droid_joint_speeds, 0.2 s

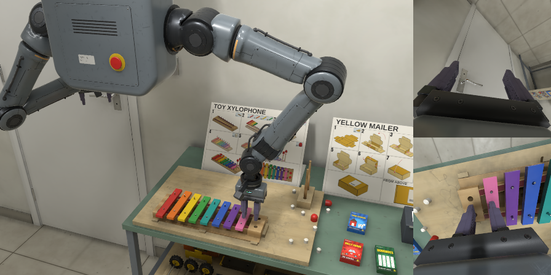R joints 9 77 -88 115 -15 -38 98, 102 -372 82, 0 0 -100, -1 100 0, 31. L joints -26 30 -6 138 32 -90 25, 348 365 313, 39 27 -88, -57 82 0, 94. Torso joints 655. Base. Camera -972 -651 944, 83 33 -46, 36 -93 -3

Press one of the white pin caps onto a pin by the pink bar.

[-0.12, 0.34, -0.01, -0.25, 0.24, 0.56, -0.22, 0.67, 0.00, -0.01, 0.01, 0.00, 0.00, 0.00, -0.01, 0.00, 0.000, 0.000, 0.000, 0.00]
